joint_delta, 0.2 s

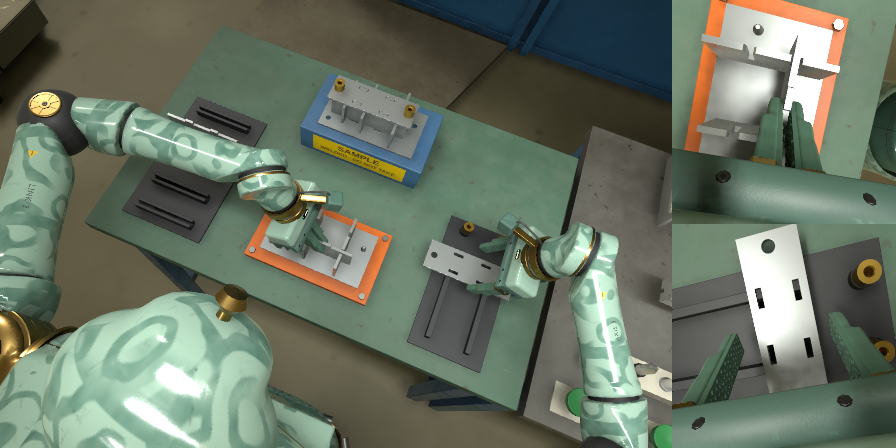R joints 66 57 -49 94 -120 106 -94, 523 -296 55, 0 42 -91, 100 -1 0, 76. L joints 103 29 -99 113 -107 65 -26, 443 -4 71, 0 -45 -89, -100 1 0, 5. Torso joints 242. Base. Camera 176 -101 859, 37 10 -92, 38 -92 5

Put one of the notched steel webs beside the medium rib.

L498499499499499499500512 B500500500
